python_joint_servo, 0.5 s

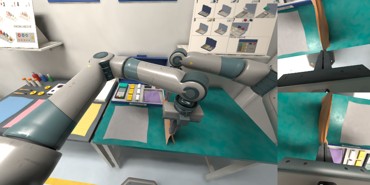R joints 96 31 -88 102 -84 93 72, 595 -128 128, 0 1 -100, 2 100 1, 2. L joints 96 -2 -85 115 97 -92 116, 373 -123 127, 0 0 -100, -3 -100 0, 2. Torso joints 591. Base. Head 6 40. Camera 140 8 545, 76 8 -65, 11 -99 0
right.servo_j([1.673, 0.548, -1.544, 1.781, -1.468, 1.625, 1.258])
right.gripper.move(0.002)
left.servo_j([1.677, -0.038, -1.485, 2.011, 1.693, -1.603, 2.028])
left.gripper.move(0.002)
torso.move(0.591)
base.move(0.000, 0.000, 0.000)
head.move(0.106, 0.699)

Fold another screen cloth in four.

right.servo_j([1.695, 0.476, -1.527, 1.753, -1.448, 1.641, 1.289])
right.gripper.move(0.000)
left.servo_j([1.702, 0.032, -1.451, 2.083, 1.739, -1.618, 2.052])
left.gripper.move(0.000)
head.move(0.105, 0.697)
